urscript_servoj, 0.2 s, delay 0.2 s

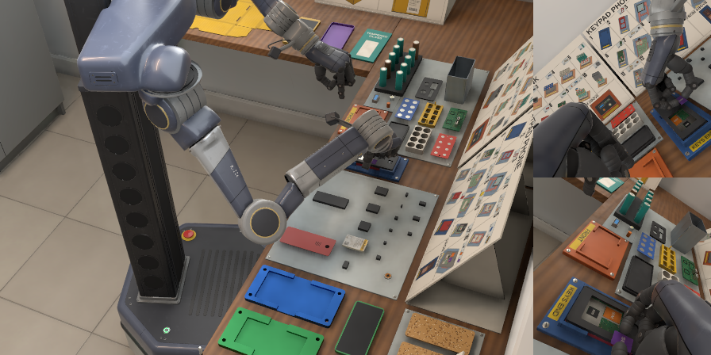R joints 31 48 -63 85 68 -77 -27, 485 -37 789, -12 6 -99, 39 92 1, 3, tips 18 33 107, 18 58 108, 6 44 67, -10 42 59, -22 41 53. L joints 71 70 -103 136 26 -55 51, 409 116 876, 28 -14 -95, -85 42 -32, 0, tips 21 -44 81, 17 -48 125, 6 -44 74, -10 -40 66, -22 -38 59. Torso joints 480. Base. Camera 439 -1351 1992, -11 72 -69, 99 10 -6
servoj([0.5472, 0.8442, -1.0990, 1.4840, 1.1929, -1.3403, -0.4780]) # right
rq_move(247) # right
set_thumb([0.018, 0.033, 0.107]) # right
set_index([0.018, 0.058, 0.108]) # right
set_middle([0.006, 0.044, 0.067]) # right
set_ring([-0.010, 0.042, 0.059]) # right
set_little([-0.022, 0.041, 0.053]) # right
servoj([1.2431, 1.2172, -1.8058, 2.3689, 0.4595, -0.9555, 0.8924]) # left
rq_move(255) # left
set_thumb([0.021, -0.044, 0.081]) # left
set_index([0.017, -0.048, 0.125]) # left
set_middle([0.006, -0.044, 0.074]) # left
set_ring([-0.010, -0.040, 0.066]) # left
set_little([-0.022, -0.038, 0.059]) # left
set_torso([0.480])
set_base([0.000, 0.000, 0.0000])

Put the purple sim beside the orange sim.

servoj([0.5048, 0.8282, -1.1095, 1.5020, 1.1582, -1.3180, -0.4269]) # right
rq_move(254) # right
set_thumb([0.018, 0.036, 0.105]) # right
set_index([0.019, 0.054, 0.106]) # right
set_ring([-0.011, 0.042, 0.059]) # right
set_little([-0.021, 0.041, 0.053]) # right
set_thumb([0.021, -0.045, 0.081]) # left
set_middle([0.006, -0.043, 0.074]) # left
set_ring([-0.010, -0.040, 0.067]) # left
